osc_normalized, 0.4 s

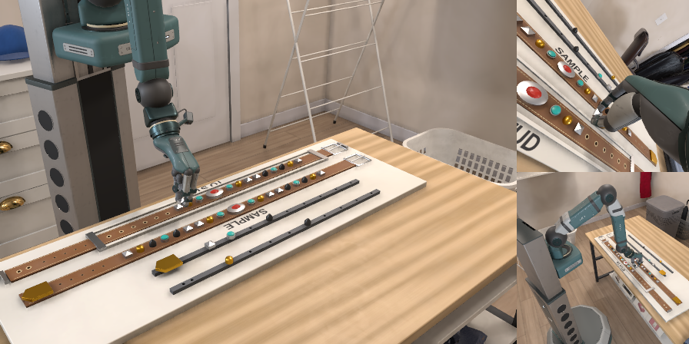R 484 -233 785, -3 -14 -99, 94 -33 2, 5, tips 15 32 125, 16 59 125, 7 44 68. Base. Camera 1165 -978 1382, -48 74 -47, 84 55 0

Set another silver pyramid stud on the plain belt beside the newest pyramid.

[-0.191, -0.048, -0.117, -0.040, 0.016, 0.005, 1.00, 0.000, 0.000, 0.000, 0.000, 0.000, 0.000, 0.000, 0.000, 0.000, 0.000, 0.000, 0.000]
